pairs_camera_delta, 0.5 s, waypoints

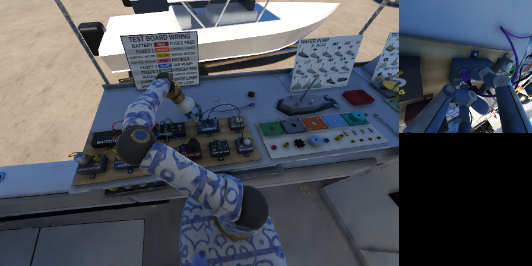R -8 -67 752, 52 55 65, 84 -21 -50, 30, tips 0 28 101, 19 9 146, -18 6 147. Base. Head -8 55. Camera 650, 0 -58 -82

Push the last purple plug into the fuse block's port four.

position x=-3 y=-8 z=-10 rotation rx=+0.0 ry=-1.4 rz=-0.2 grip=-2 thumb thumb_x=+0 thumb_y=+0 thumb_z=+2 index index_x=-2 index_y=+0 index_z=+0 middle middle_x=+2 middle_y=+3 middle_z=+0 | base forward=+0 left=+0 turn_left=+0.0 | head pan=+0.0 tilt=-0.2
